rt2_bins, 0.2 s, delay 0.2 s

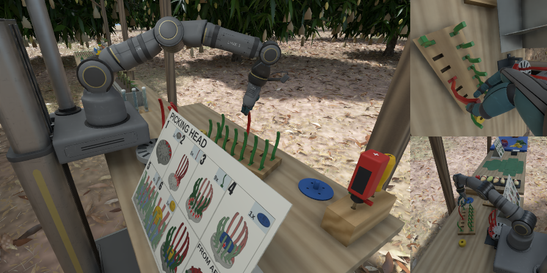R 527 -199 184, 37 50 -79, -81 -24 -53, 6, tips 13 27 105, 13 54 105, 5 36 62. Base. Camera 4 -798 479, 43 77 -46, 87 -49 0

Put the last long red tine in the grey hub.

0 128 128 128 128 128 128 255 128 131 128 129 126 128 128 128 128 128 128 128
